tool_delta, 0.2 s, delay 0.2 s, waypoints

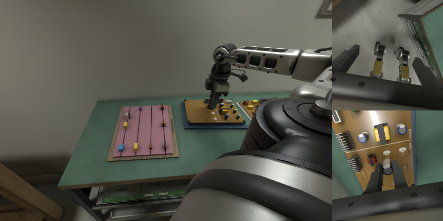R 199 373 498, 0 100 0, 3 0 -100, 20. L -339 253 51, 0 100 0, 64 0 77, 110. Base. Head -50 40. Camera 1276, 0 64 77, 100 0 0

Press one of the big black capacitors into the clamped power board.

R507501518500500503480 L500500500 B500500500
